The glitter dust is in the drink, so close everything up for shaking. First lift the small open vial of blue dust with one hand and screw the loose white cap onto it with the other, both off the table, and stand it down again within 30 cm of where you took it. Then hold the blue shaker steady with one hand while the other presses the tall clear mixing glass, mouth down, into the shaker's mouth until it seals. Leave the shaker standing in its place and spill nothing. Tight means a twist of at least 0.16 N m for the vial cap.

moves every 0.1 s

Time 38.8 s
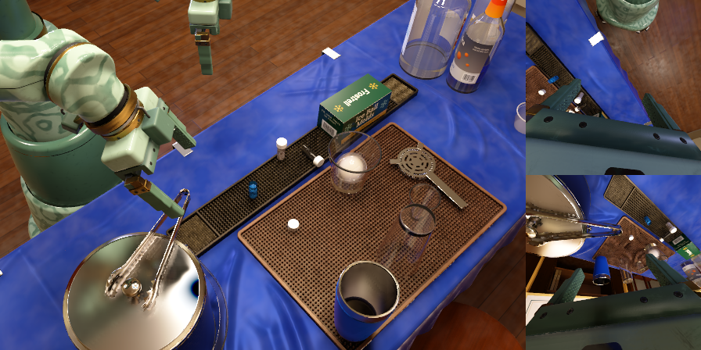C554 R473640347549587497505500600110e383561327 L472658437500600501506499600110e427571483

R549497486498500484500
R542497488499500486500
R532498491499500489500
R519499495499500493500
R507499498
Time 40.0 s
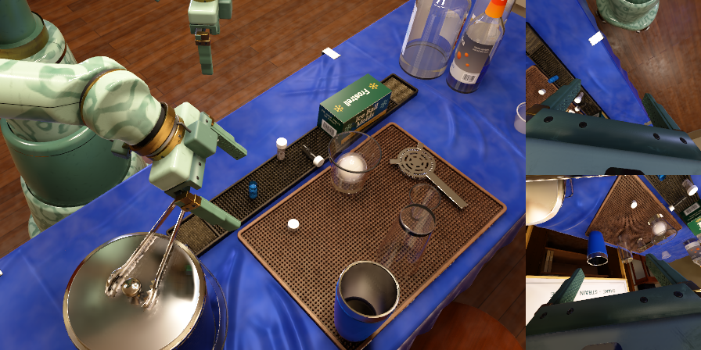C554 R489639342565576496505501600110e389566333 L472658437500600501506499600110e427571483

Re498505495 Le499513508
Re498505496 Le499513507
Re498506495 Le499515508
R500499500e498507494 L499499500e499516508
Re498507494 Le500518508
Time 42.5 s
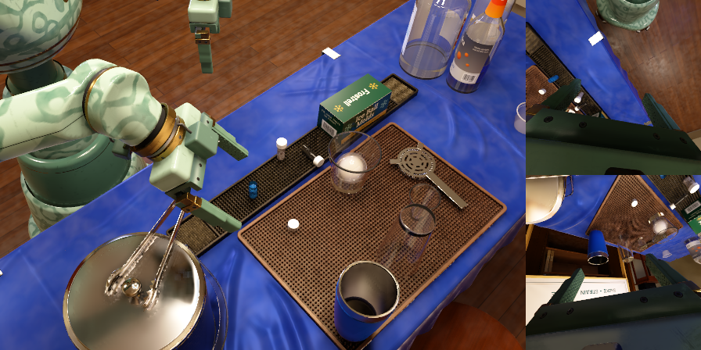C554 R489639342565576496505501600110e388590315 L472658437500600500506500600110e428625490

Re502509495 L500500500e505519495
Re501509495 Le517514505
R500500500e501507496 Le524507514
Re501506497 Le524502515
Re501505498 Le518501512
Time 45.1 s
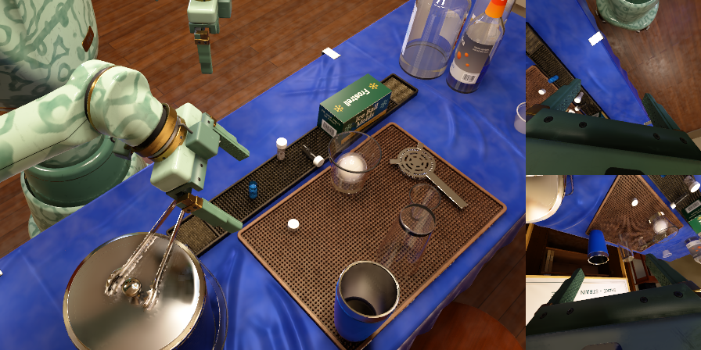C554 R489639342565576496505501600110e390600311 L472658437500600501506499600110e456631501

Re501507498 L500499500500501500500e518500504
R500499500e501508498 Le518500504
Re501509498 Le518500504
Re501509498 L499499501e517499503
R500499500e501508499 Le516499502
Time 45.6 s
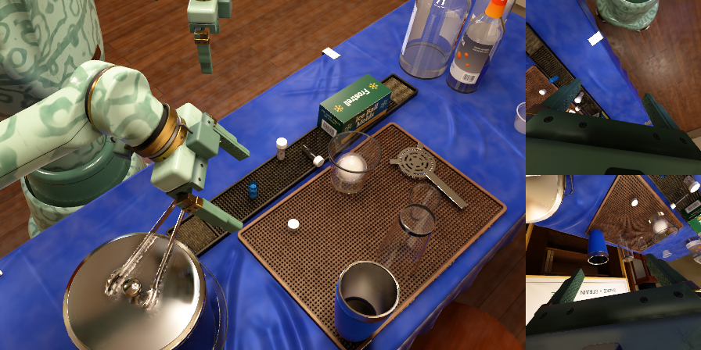C554 R489639342565576495505501600110e391604310 L472658437500600501506499600110e465631503

Re501508499 Le515499501
R500499500e501509499 Le515499501
R500499500501500500500e501510499 Le514499501
Re501509500 Le513500500
R499500500500500500500e501509500 Le513500500
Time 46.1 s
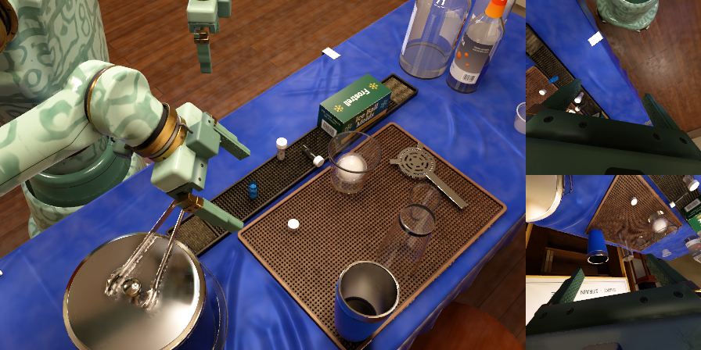C554 R489638342565576496505500600110e392609309 L472658437500600500506499600110e472631504

Re502510500 L499500500e513500500
Re502510500 Le512500499
R500499500e502510501 Le511500499
Re502509501 Le511500499
Re502509501 Le511500499
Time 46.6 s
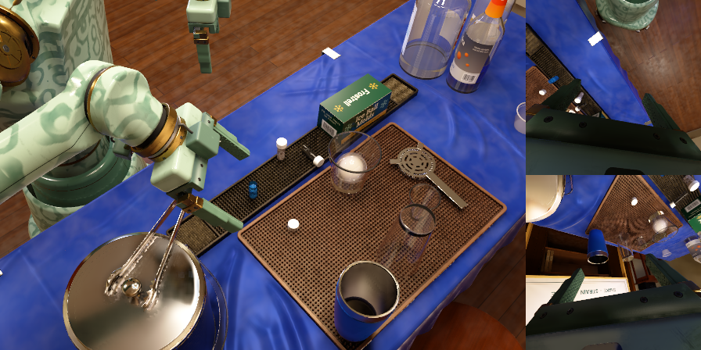C554 R489639342565576496505501600110e393613309 L472658437500600500506500600110e478631503

Re502509501 L500501500e511501499
R500499500e501509502 Le510501499
Re501509502 L499500501e510501498
Re501508503 Le509501498
Re501507502 Le507501498
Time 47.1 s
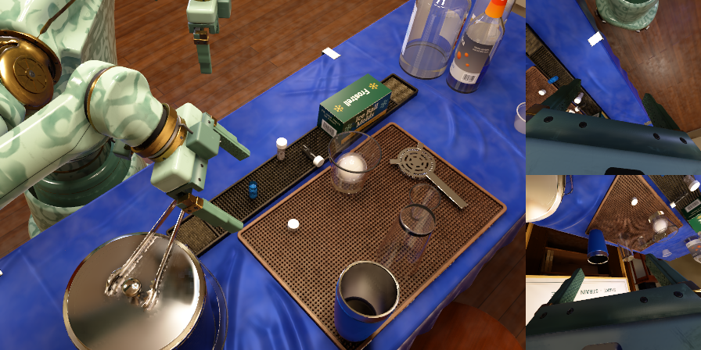C554 R489639342565576496505501600110e393618310 L472658437500600500506500600110e484631503

R500500500e501506502 Le505500499
Re501505502 L499500500e504500499
Re501505502 Le504501499
Re500504502 Le503501499
R500500500 L500501500
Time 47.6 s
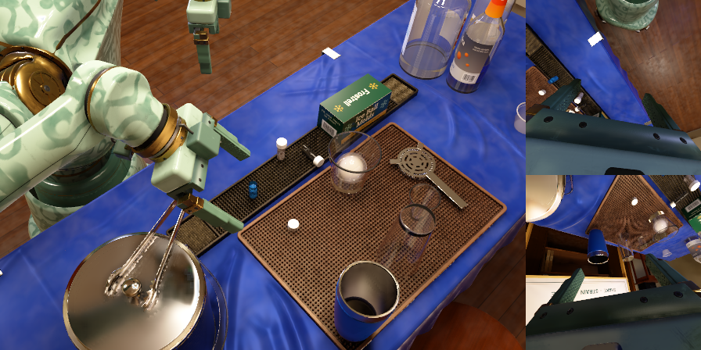C554 R489639342565576496505501600110e394620312 L472658437500600500506500600110e486631502

Re501503501 Le502501499
hold
hold
hold
hold
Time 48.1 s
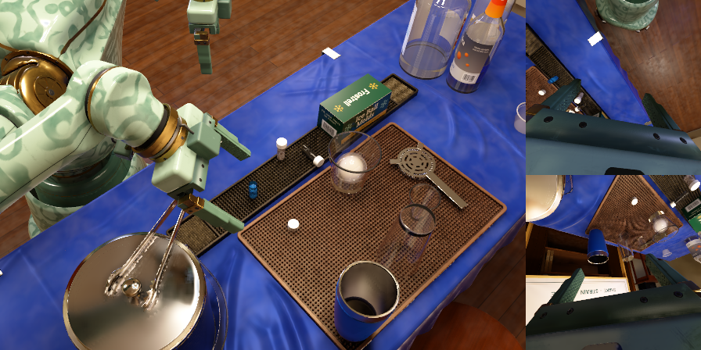C554 R489639342565576496505501600110e394621312 L472658437500600500506500600110e486631502

hold
R500500500500499501460 L502501500500501499460
R500495499497496504460 L510503497500504495460
R500491496493492508460 L520506492500509490460e500502496
R505494494488486513466 L535510487499515482474e501507496
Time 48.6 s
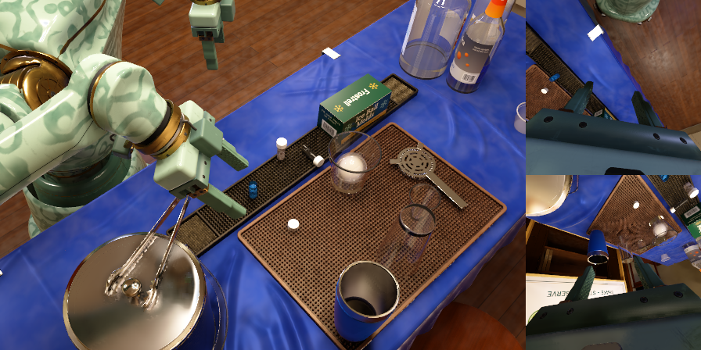C554 R490637341560580496499506600070e395616313 L476660435507600500512499599068e486632501

R510502494484480518500 L547512483499520476500e501514494
R514521498482472524500 L555510482503524471500e501517492
R516537504482465527500 L558506483508527467500e501518492
R517548509484460528500 L556501484513529465500e500517492
R517550514487457527500 L552497485517530465500e500512497
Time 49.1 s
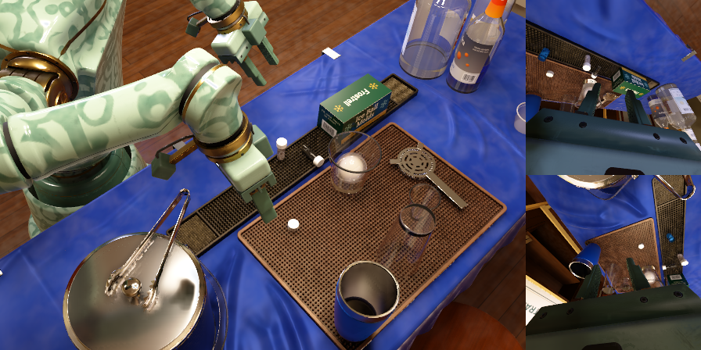C554 R497650342525596491443522579046e415600322 L503664427553584496548474584044e487640497

R515549519491455524500 L544493486521530466500e500515498
R515549523495453521500 L537492486524529468500e500523498
R516549525500452516500 L529492485527528470500e500520500
R516549526503451511500 L523493484529528471500e500513503
R515548527504451506500 L515495483531528472500e501500507
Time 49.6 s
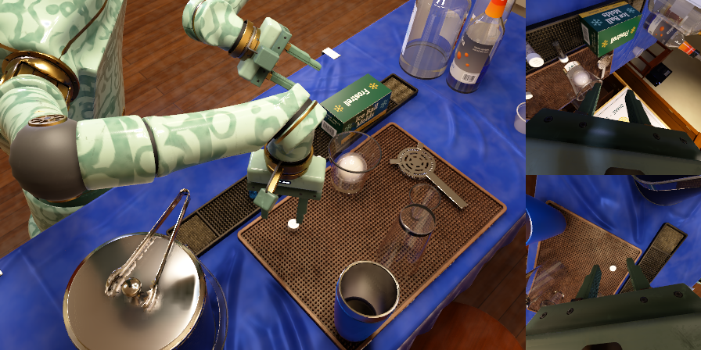C554 R506675354497600492400497506046e442607330 L522661419587549488550419531044e487647496

R515546527505452502500 L508500481533528473500e501487508
R514543524506457499500 L501504479534528475500e501479507
R511539519505465498500 L496509478535529476500e500476506
R507532514504474497500 L489514477536529477500e499474502
R505523510503482497500 L484519477536530477500e498474500
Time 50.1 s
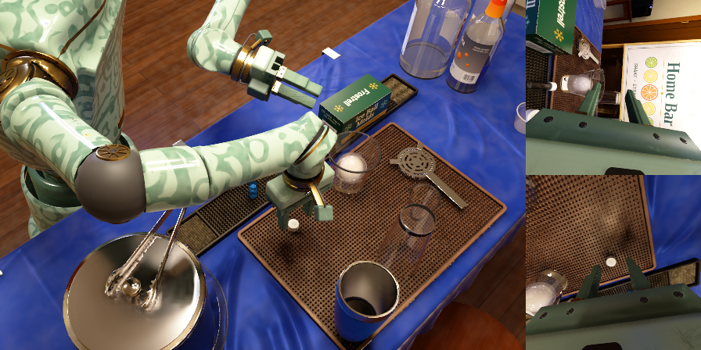C554 R513697366498600499420498440046e453621331 L523664408590523463506409459044e487637498

R502512504501491498500 L476525477535531477500e497474497
L471529478534533477500
R499499500500500499500 L464533481533534477500
L458536483531535476500
L453537487528536475500e493480485
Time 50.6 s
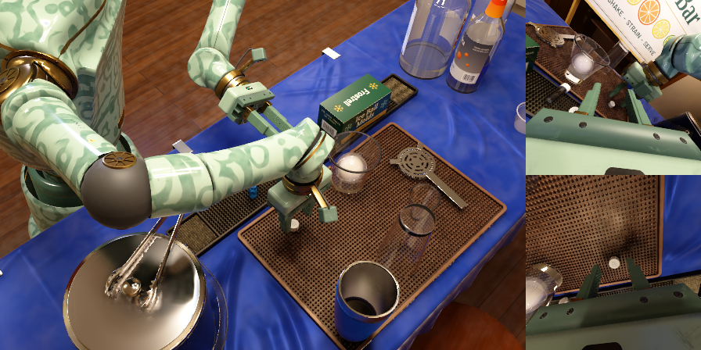C554 R513700367500600500426500433046e453623331 L507679397567521428440458432044e485626494

L453536491524535476500e495489487
L461533492518529480500e500505493
R500500500 L471531490513522485500e504518498
R500500500 L486525487507513492500e504525497
L498519487e504526498
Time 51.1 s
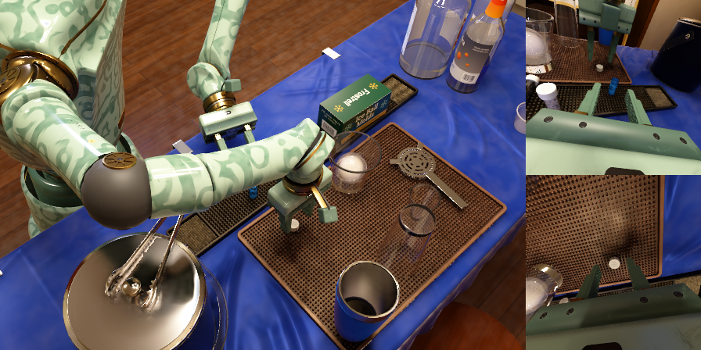C554 R513700367500600500425500433046e453624331 L490696392537529412408500461044e484630490

L502510491e502517498
Le501507500
hold
hold
hold
hold
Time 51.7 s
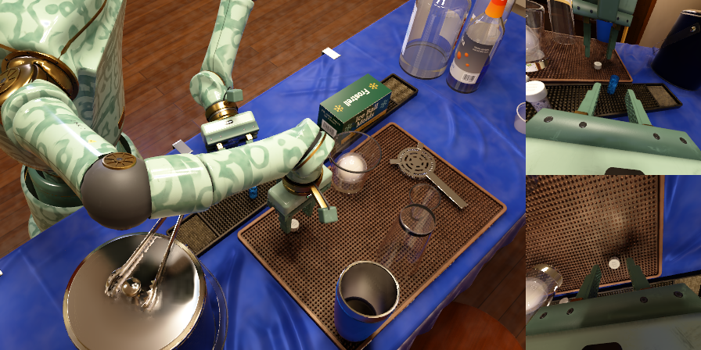C554 R513700367500600500425500433046e453624331 L491699390537529412408500462044e485634490

R499504501 L502501495
R498510502 L505503489e500509496
R497514502 L506505486e500515496
R497514503 L506504487e500513496
R497512503 L505503487e499511494
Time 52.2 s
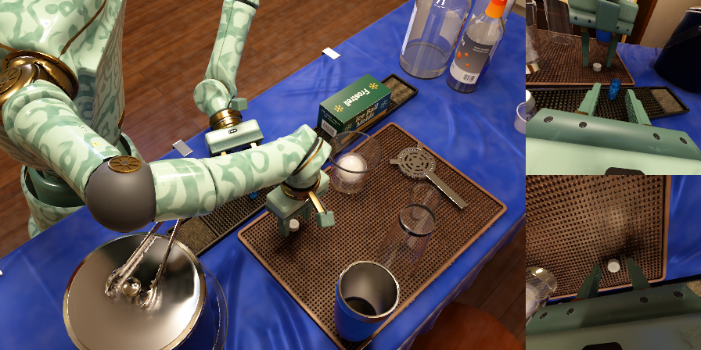C554 R512705368500600500425500433046e454626331 L493701385537529412408500462044e485639488

R498511502 L504503488e499510494
R499506501 L503502493
R499502501500500500460 L500500498500500500460
R499502501500500500460 L500499500500500500460
R499502500500500500462 L500499500500500500460
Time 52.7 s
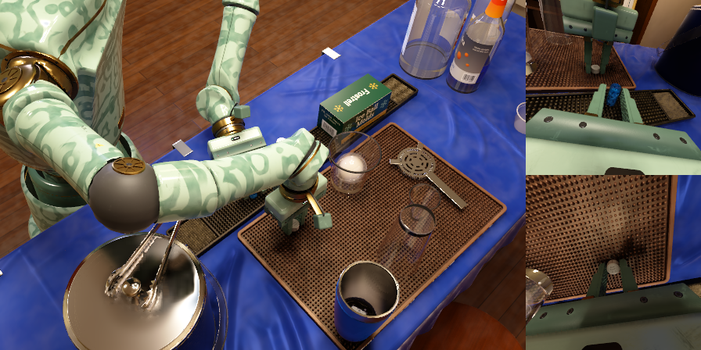C554 R512707368500600500425500433020e455627331 L494702381537529412408500462016e485641486

L500500500500500500484
R499501500 L500499500
R499492500 L500491500
R499482501500498500500 L499482500
R497473503500489500500 L498477500500504500500
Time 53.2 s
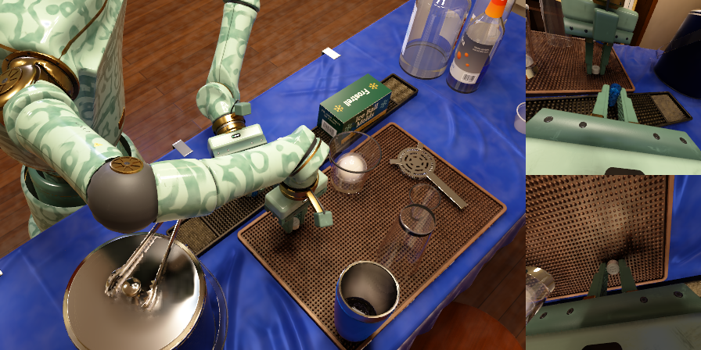C554 R512704368500600500426500433021e454625331 L495698381537529412408500462016e485638486

R495470505500477500500 L497477500500509500500
R491467508500466500500 L498479499500513500500
R487465511501458500500e491494494 L498482499499516500500e502496509
R484462514500453500500e491494495 L499485500499515500500e504506519
R483462515500450500500e493493497 L500489502500512499500e505514521
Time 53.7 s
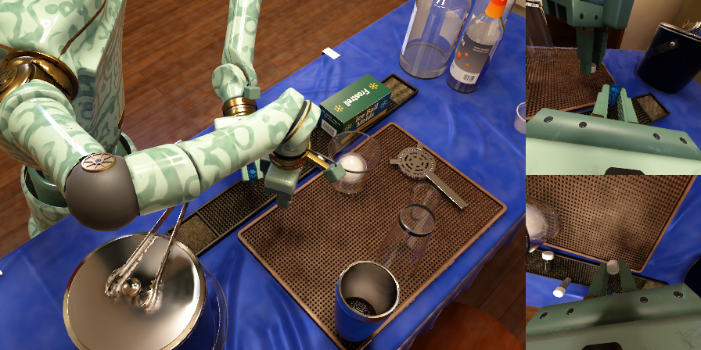C554 R507687373501600500479500402021e450621328 L494689381516529406402499483016e486634494

R481463518500449500500e494492498 L500494502e503511514
R479466519500450501500e495492499 L500498501500502500500e501505505
R479469519500453500500e496492500 Le500501501
R479475519500457500500e498496500
R481488517500464501500
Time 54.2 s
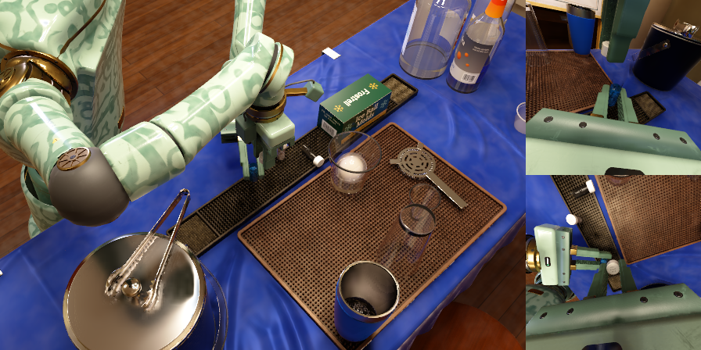C554 R496671382501600500562499421021e447617328 L494687381511529405401500488016e486637497

R485502513500472501500
R491512508501482501500
R496515504501491500500
R498510501
hold
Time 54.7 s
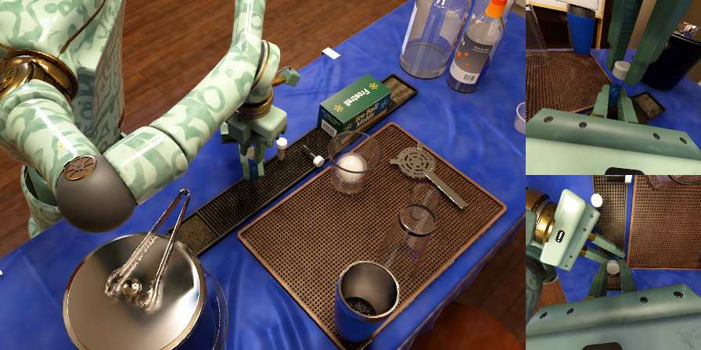C554 R492675386500600501582500443021e448620327 L494687381511529405401500488016e486637497

hold
hold
hold
hold
hold
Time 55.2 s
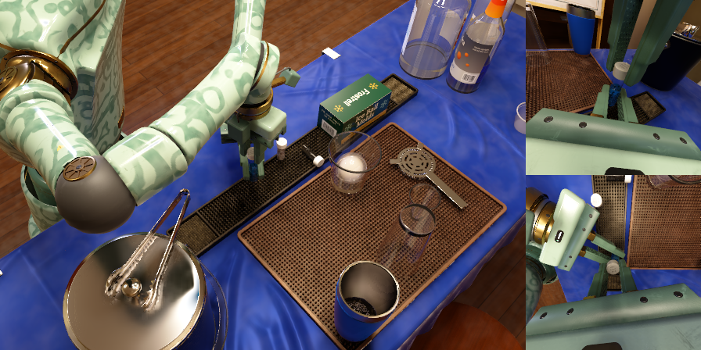C554 R492675386500600501582500443021e448620327 L494687381511529405401500488016e486637497

hold
hold
hold
hold
hold
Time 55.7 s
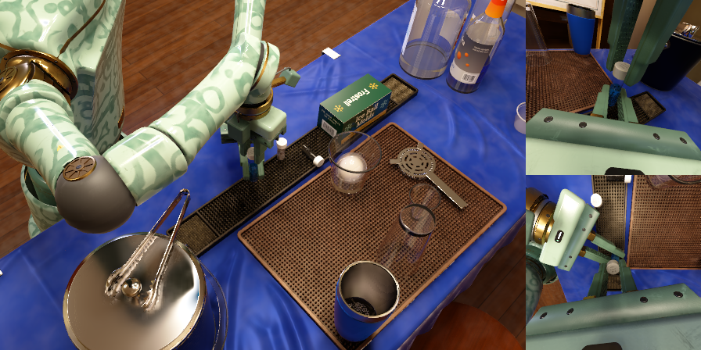C554 R492675386500600501582500442021e448620327 L494687381511529405401500488016e486637497

hold
hold
hold
hold
hold
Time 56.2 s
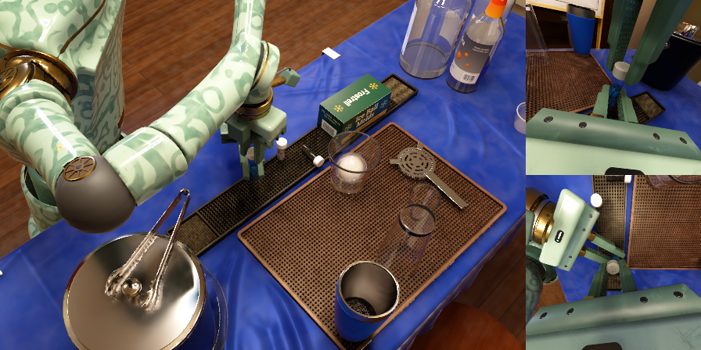C554 R492675386500600501582500442021e448620327 L494687381511529405401500488016e486637497

hold
hold
hold
hold
hold
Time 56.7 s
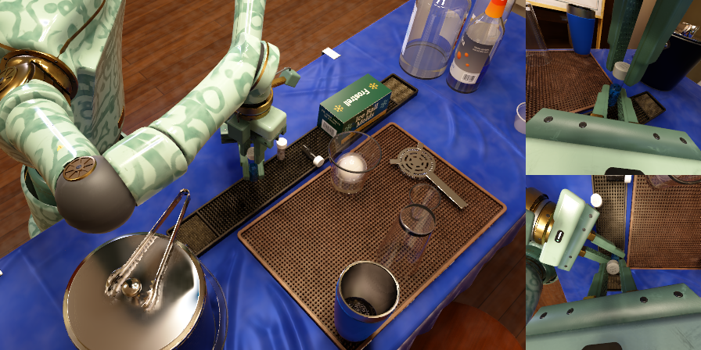C554 R492675386500600501582500442021e448620327 L494687381511529405401500488016e486637497

hold
hold
hold
hold
hold
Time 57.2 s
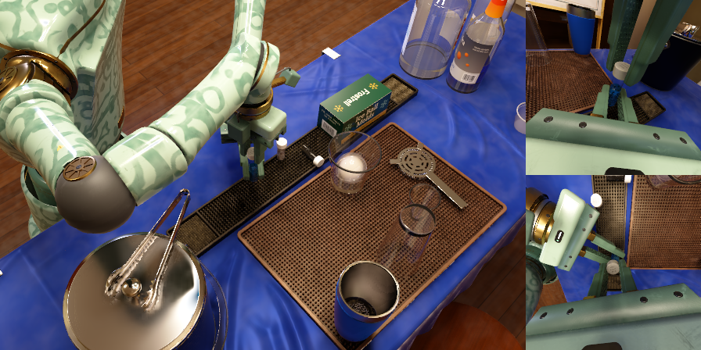C554 R492675386500600501582500442021e448620327 L494687381511529405401500488016e486637497

hold
hold
hold
hold
hold
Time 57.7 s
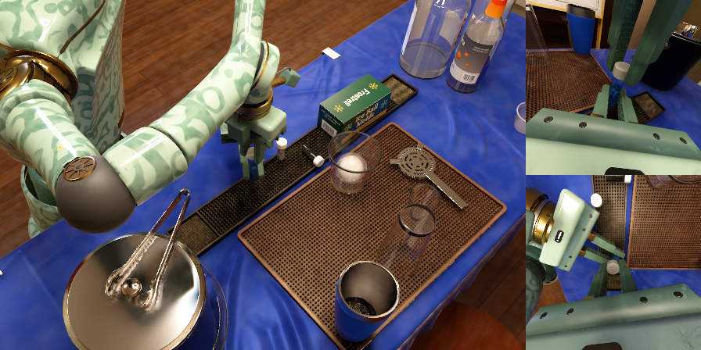C554 R492675386500600501582500442021e448620327 L494687381511529405401500488016e486637497

hold
hold
hold
hold
hold
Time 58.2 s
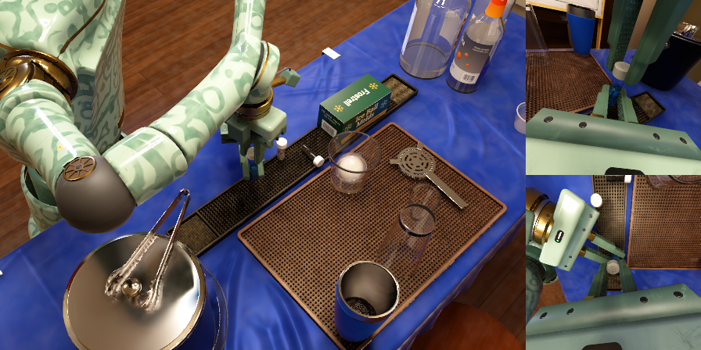C554 R492675386500600501582500442021e448620327 L494687381511529405401500488016e486637497

hold
hold
hold
hold
hold
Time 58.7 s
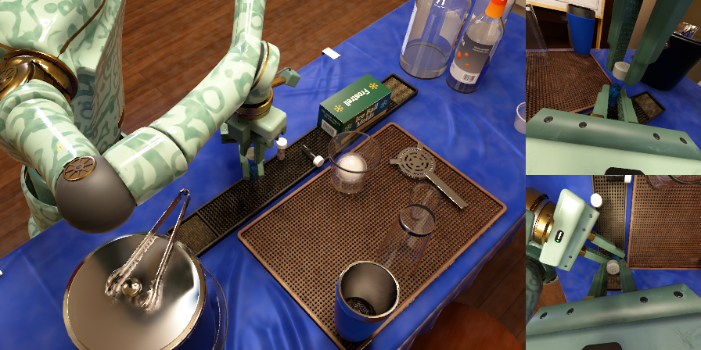C554 R492675386500600501582500442021e448620327 L494687381511529405401500488016e486637497

hold
hold
hold
hold
hold
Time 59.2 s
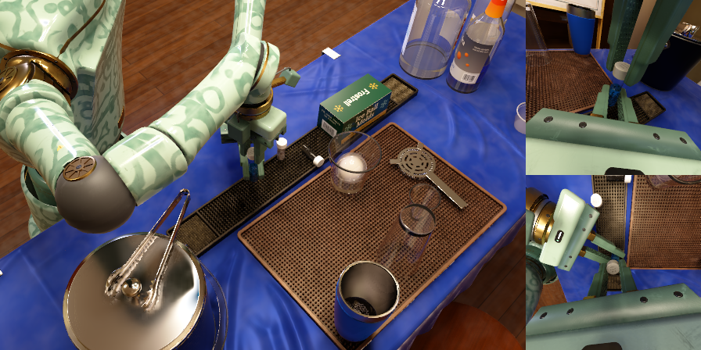C554 R492675386500600501582500442021e448620327 L494687381511529405401500488016e486637497

hold
hold
hold
hold
hold
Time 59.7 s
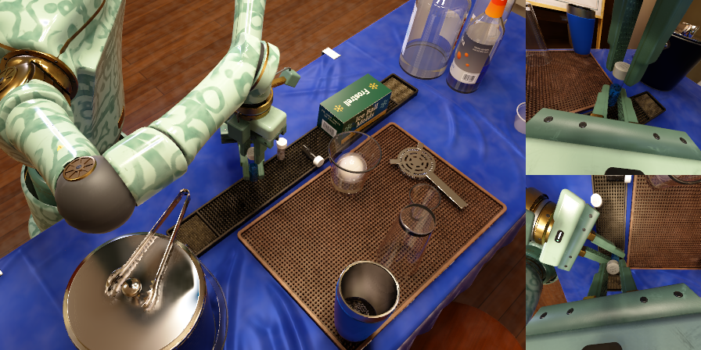C554 R492675386500600501582500442021e448620327 L494687381511529405401500488016e486637497

hold
hold
hold
hold
R500505499
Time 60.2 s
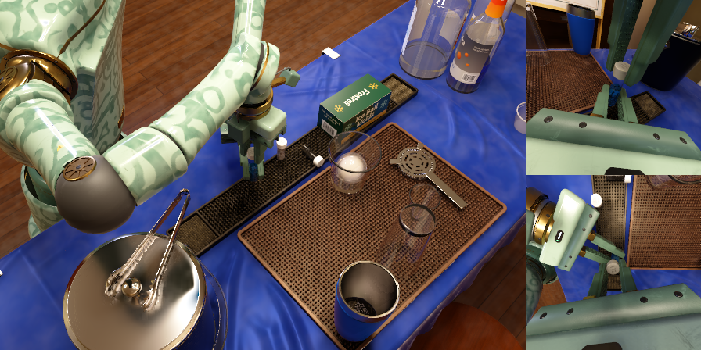C554 R492675386500600501582500442021e448620327 L494687381511529405401500488016e486637497

R500510497
R500511498
R500508499
R499507500
R499508500
